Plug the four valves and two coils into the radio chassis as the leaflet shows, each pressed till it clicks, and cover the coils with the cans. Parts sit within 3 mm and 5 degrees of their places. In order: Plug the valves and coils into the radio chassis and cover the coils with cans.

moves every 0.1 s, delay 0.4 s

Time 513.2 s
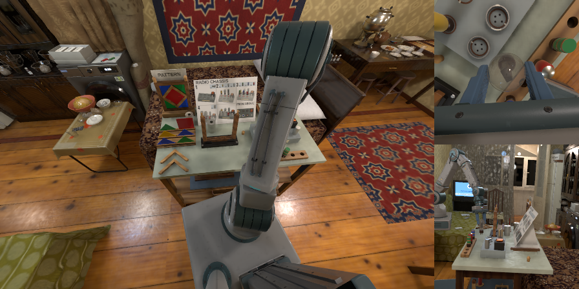C554 R576651389516597519578499438046e535531324

R512505541501485500500
R507511525501491500500
R503516511501496500500
R500512503
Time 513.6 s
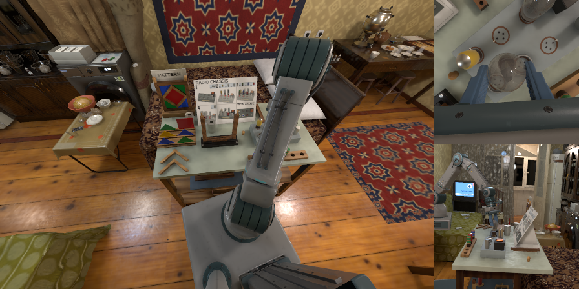C554 R582651412509597523593500463046e546541335

hold
hold
hold
R499503500
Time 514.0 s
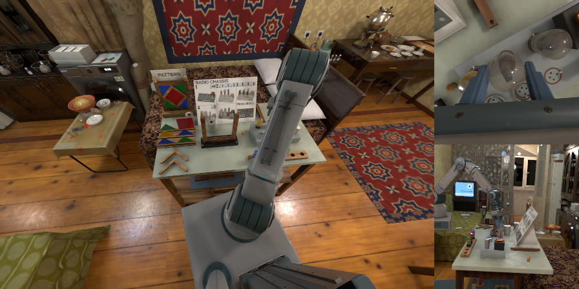C553 R584655419507597524596500471046e550546340

R499506499499501499500
R499507499
R499507500
R500506500
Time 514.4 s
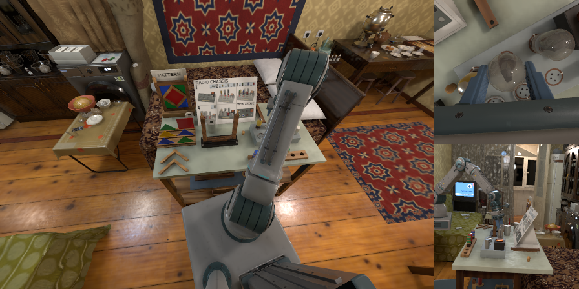C553 R584656419507597525596500471046e550547340

R500506500
R500505500
R500505499
hold
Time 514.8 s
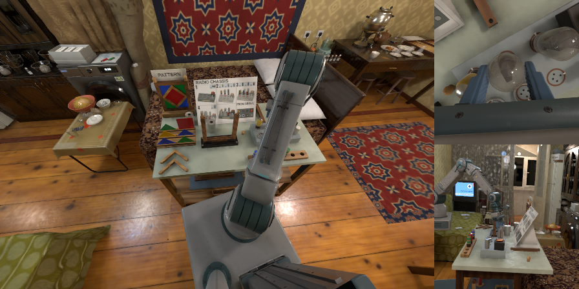C553 R584659419508597524595499470046e550548342

hold
hold
R500507499
R500510499
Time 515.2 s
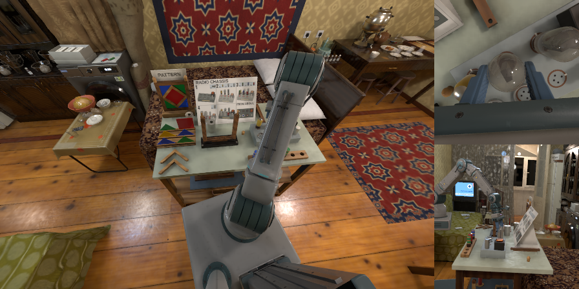C553 R584660419509597524595499470046e550549342

R500513500
R500513500
R500515500
R500517500
hold
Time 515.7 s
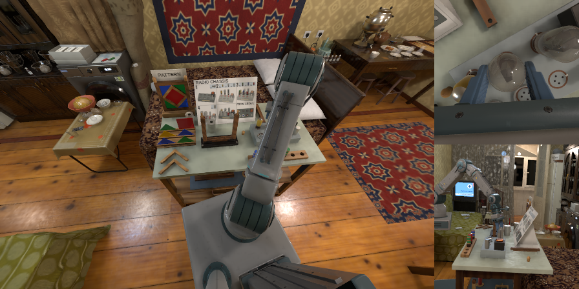C553 R584661419509597525595499470046e550549343

R500513499
R500509499
R500506499
R500502499
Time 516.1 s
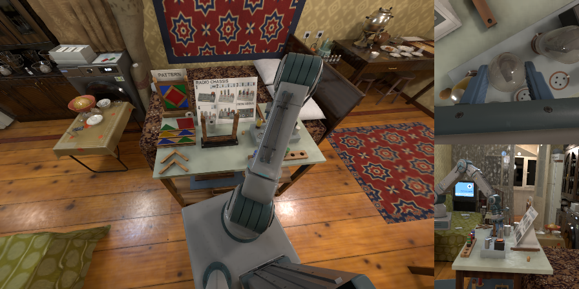C553 R584662420509596525595499470046e551550344

R500500499
hold
hold
R500500499500500500511
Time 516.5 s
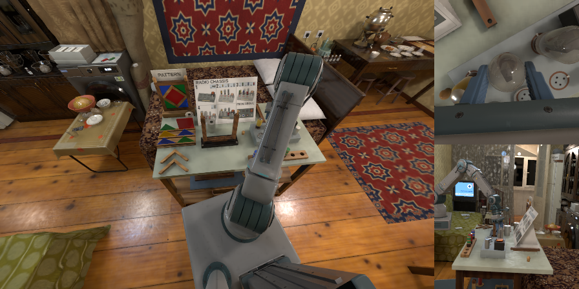C553 R584662419509596525595499470046e550550343

hold
hold
R500499500
R500495499
R499487498
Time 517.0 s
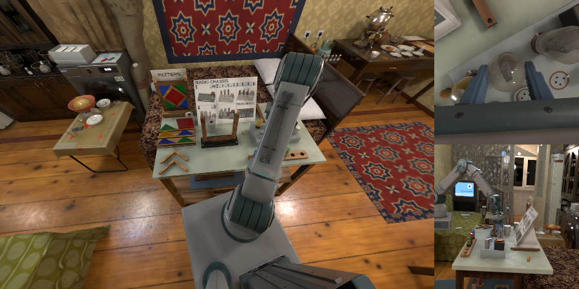C554 R584662419509597524595499470055e550550343

R498474496
R497461493499502500500
R496464486498510501500
R494481477497523502500
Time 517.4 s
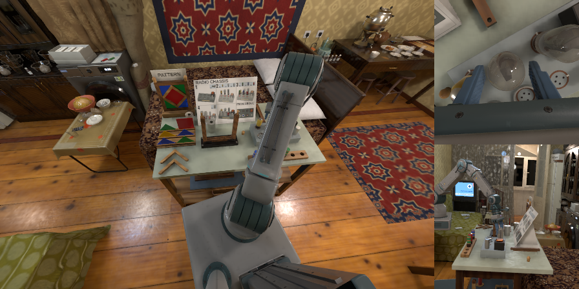C554 R584661419509597524595499470057e550548342

R493499472496533503500
R493506470496537503500
R493508469496537504489
R492509469497537505500
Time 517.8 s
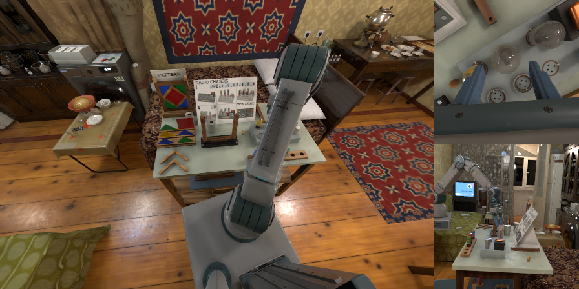C553 R583649416510597523594499465057e546542337

R492509470497538505500
R492509470498538505500
R491509470498538505500
R491509470499537506500
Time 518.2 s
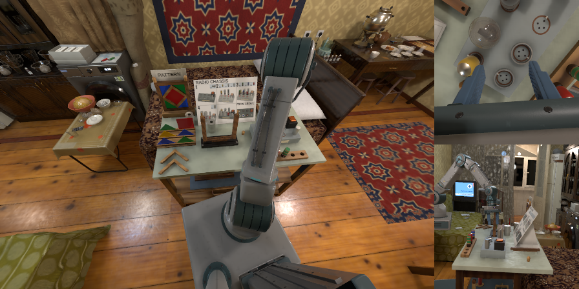C553 R580649403514598512566500424046e536539336

R491508471500537506500
R491508472501537505500
R491508474501535505500
R492507477501531504500
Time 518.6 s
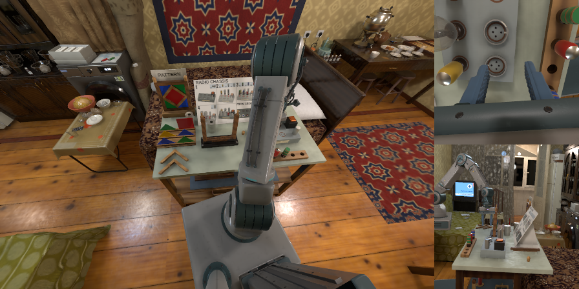C553 R576654389510600501510500401046e530538335

R495506482501524503500
R496504487501517502500
R498502492501510502500
hold
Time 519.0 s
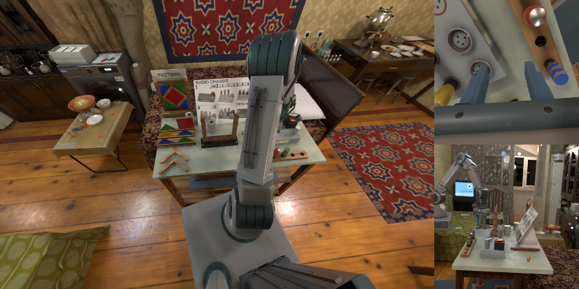C553 R573657379503600499465500406046e529536333

R500500499500501500500
hold
hold
R505504496
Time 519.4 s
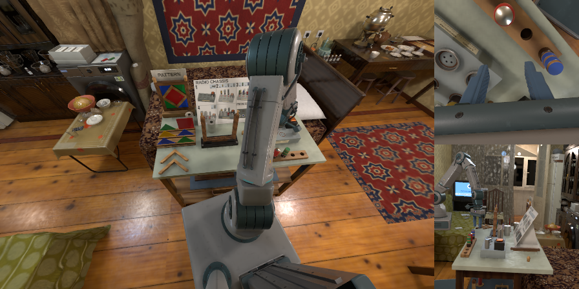C553 R571658374500600500441500419046e528535332

R511508491
R518514486
R521519484499500500500
R518526486
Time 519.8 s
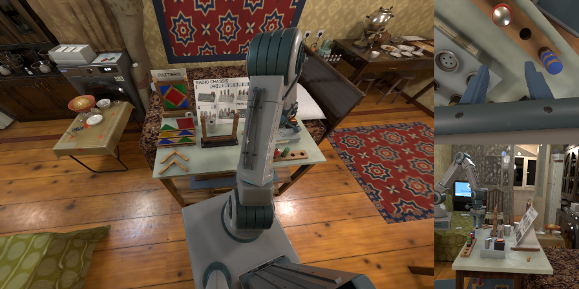C553 R571658373500600501441500419046e528535332

R513530490
R509532492
R508531493
R506526495e520513509
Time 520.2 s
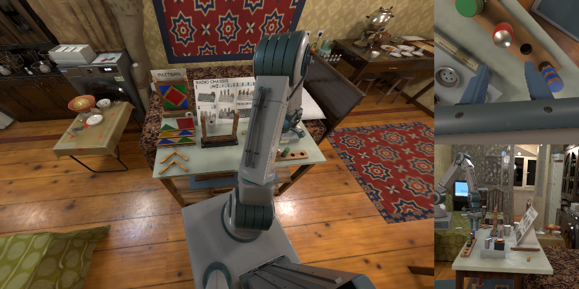C553 R577664368500600500441500420046e533537334

R505519497
R503510498
hold
hold
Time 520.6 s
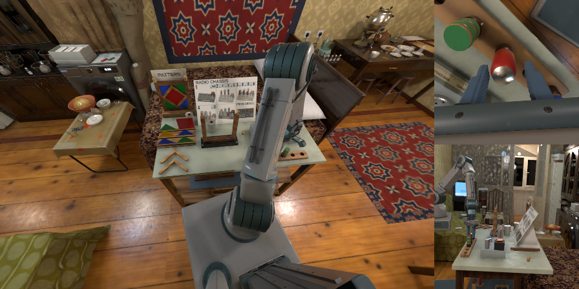C553 R582676365500600499441499420046e541544340

R499500500500500499460
R500500500500500499460
R499500500500500500470
hold
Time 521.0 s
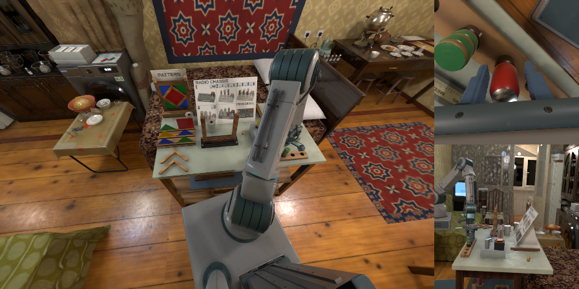C553 R583682364500600500441499420046e546546341

hold
hold
hold
hold
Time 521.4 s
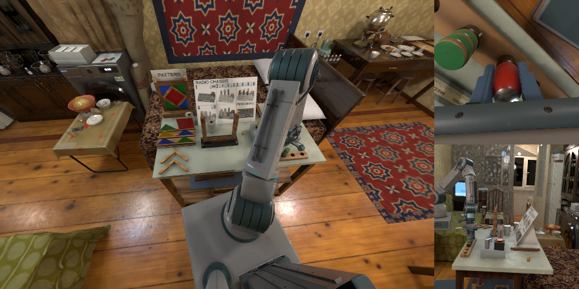C553 R583682364500600500441500420030e545546341

R500491500
R500480500
R501466502500494500500
R503462506500487500500
R506471511500476500500
R508486515500466500500
